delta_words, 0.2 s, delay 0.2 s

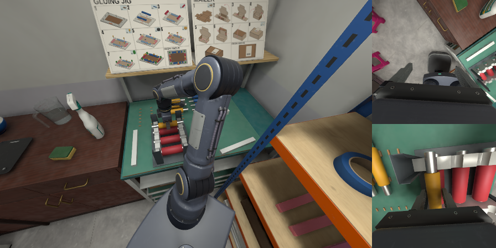R -105 546 473, 0 100 0, 22 0 -98, 41. L -489 247 56, 0 100 0, 53 0 85, 110. Base. Head -58 49. Camera 638, 0 75 66, 100 0 0

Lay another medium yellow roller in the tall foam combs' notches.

R up 27 L right 0 tipaway 0 B500500500 E501499
